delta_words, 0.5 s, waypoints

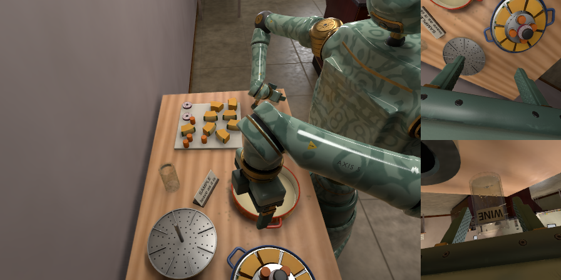R 274 819 1007, 56 62 55, -71 1 71, 69. L 54 485 254, -5 100 -1, 30 0 -95, 84. Base. Camera 867, -5 75 67, 100 7 0

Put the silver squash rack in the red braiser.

R left 37 up 68 near 37 tipnear 2 cw 8 tipleft 3 L left 157 down 118 away 36 tipnear 5 cw 1 tipleft 17 close 48 B500500500
